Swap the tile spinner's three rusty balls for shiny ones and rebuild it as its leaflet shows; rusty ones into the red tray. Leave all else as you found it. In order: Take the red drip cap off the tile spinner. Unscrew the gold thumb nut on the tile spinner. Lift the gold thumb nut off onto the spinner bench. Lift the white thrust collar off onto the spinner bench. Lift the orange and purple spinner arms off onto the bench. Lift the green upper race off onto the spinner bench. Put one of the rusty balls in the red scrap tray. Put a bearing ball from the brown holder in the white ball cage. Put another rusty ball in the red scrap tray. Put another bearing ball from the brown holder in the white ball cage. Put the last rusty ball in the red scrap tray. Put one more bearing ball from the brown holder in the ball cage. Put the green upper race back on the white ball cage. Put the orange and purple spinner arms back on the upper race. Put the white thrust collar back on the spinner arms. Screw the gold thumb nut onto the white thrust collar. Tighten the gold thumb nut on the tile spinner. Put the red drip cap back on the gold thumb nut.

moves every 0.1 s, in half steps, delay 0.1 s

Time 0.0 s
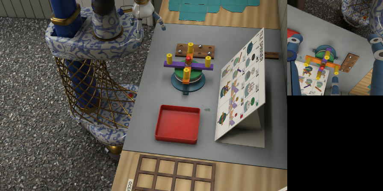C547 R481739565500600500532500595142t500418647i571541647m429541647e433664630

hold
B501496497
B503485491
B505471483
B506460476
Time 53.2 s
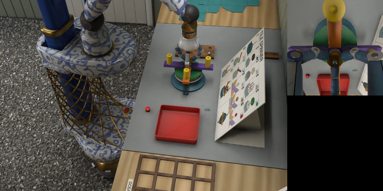C547 R528778556500600500581500442026t500479632i518511632m482510632e461677585

R500498500500398500500
R500500500501396502500
R499500498501396502500
R499498498502398499500i492493495m510497495
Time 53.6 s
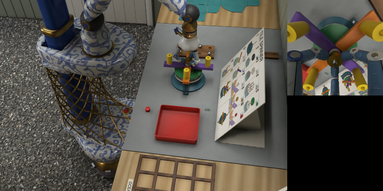C547 R528778556500600500599500516026t500479632i518511632m482510632e460677581

R500498500502398499500
R500500500500398500500
R500500500501396502500
R500500500501396502500
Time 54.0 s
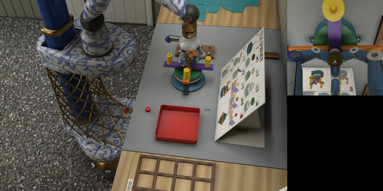C547 R528778556500600500559500581026t500479632i518510632m482511632e458678577

R499500498500398500500
R499500498500398500500
R500500500501396502500
R500500500501396502500
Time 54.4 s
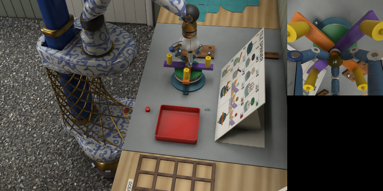C547 R528778556500600500485500599026t500479632i518510632m483511632e456679573

R500500500502398499500e488510467
R500500500502398499500t500506496i490495494
R499500498501398502500
R500500500501404502500e491514467
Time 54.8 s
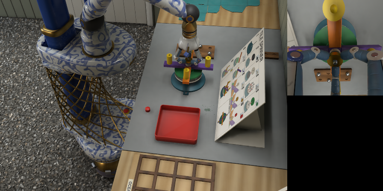C547 R528778556500600500419500559026t500479632i519510632m483511632e454681567

R500498500500440500500
R500496500500480500500e493508483
hold
hold
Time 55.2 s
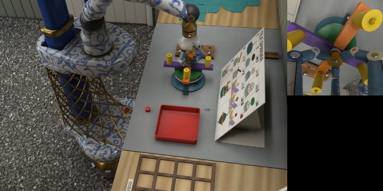C547 R527777556500600499401500517026t500479631i518510632m483511632e453683561

R500498500
hold
R500496500
R500478500t500506497i489494493m509495494e490498497
